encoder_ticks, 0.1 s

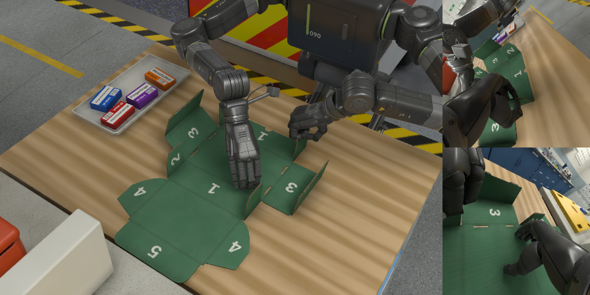R joints 88 17 -74 80 70 -64 11, 589 36 17, 0 0 -100, 65 76 0, 72, tips 15 2 125, 21 90 125, 4 89 124, -12 92 122, -27 92 108. L joints 86 50 -68 113 98 -68 -19, 439 109 49, 1 -1 -100, -20 98 -1, 0, tips 18 -37 107, 19 -53 109, 6 -43 70, -10 -41 66, -21 -39 60. Torso joints 192. Base. Camera 1329 466 953, -58 -40 -71, -56 83 0
3047,2243,1209,2953,2850,1316,2175,72,15,2,125,21,90,125,4,89,124,-12,92,122,-27,92,108,3024,2620,1270,3335,3165,1273,1836,0,18,-37,107,19,-53,109,6,-43,70,-10,-41,66,-21,-39,60,192,0,0,2048

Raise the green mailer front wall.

3040,2234,1197,2937,2851,1306,2169,74,15,3,125,21,90,126,4,92,126,-13,91,122,-27,93,108,3035,2598,1276,3286,3199,1245,1807,0,20,-48,100,22,-40,100,7,-44,71,-10,-41,63,-21,-39,57,190,0,0,2048
